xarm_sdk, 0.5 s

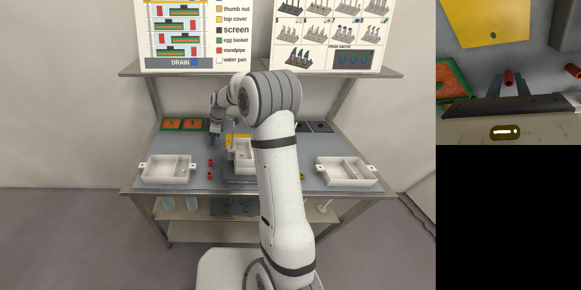R 610 195 37, 0 18 -98, -100 3 1, 31. Base. Head 1 43. Camera 7 152 572, 73 2 -68, 2 -100 0
arm.set_servo_cartesian([610.2, 195.4, 37.3, 179.5, 10.1, -91.7])
arm.set_gripper_position(241)
base.move(0.0, 0.0, 0.0)
head.move(1.4, 43.1)

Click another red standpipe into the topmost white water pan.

arm.set_servo_cartesian([610.3, 195.5, 44.4, 179.5, 10.1, -91.7])
arm.set_gripper_position(3)
